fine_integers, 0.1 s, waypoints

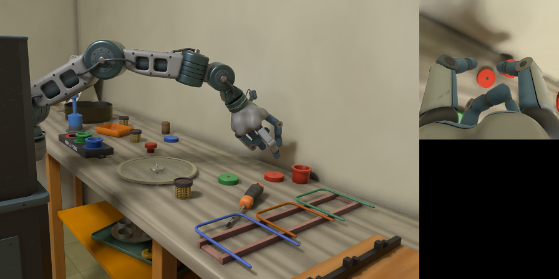R -224 -723 83, -21 -58 -79, -94 34 0, 68, tips 0 -43 158, 33 0 157, 0 43 157, 24 0 98. Base. Camera -947 63 370, 76 -60 -24, -61 -79 4
-22444,-72321,8347,14663,-20895,5075,6768,0,-4341,15759,3288,0,15735,0,4326,15738,2356,0,9832,0,0,0

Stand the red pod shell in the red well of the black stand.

-28619,-76293,8205,13937,-21173,4897,6857,0,-4446,15730,3291,0,15791,0,4370,15737,2346,0,9829,0,0,-8
